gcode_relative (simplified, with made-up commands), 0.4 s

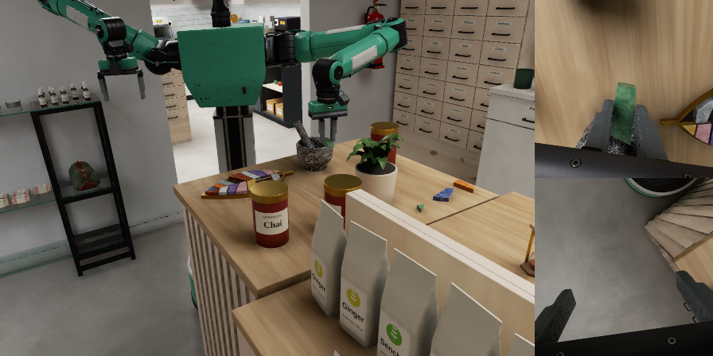R 393 -310 289, 0 0 -100, 0 100 0, 110. L 523 342 148, -2 1 -100, 19 -98 -1, 23. Base. Camera 1763 156 581, -91 -1 -41, 2 100 -5

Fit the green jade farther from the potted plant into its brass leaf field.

T1 G91 G1 X0.0 Y-0.4 Z-0.1
T2 G91 G1 X-0.4 Y-93.8 Z-16.4 A-0.2 B-0.3 C-41.7 S0.0
